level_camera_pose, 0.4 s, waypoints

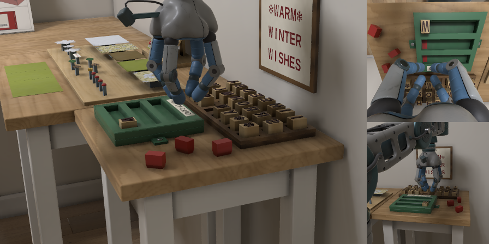R -7 268 935, -1 100 0, 43 0 90, 25, tips 0 -23 156, 22 0 156, 0 21 156, -22 0 156. Base. Camera 337, -1 33 94, 100 4 0
R498567484499600500543500590025t500500500i500500500m500500500r500500500 B500500500

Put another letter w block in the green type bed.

R514568490500600500543500590029t500499501i503500501m500503501r497500501
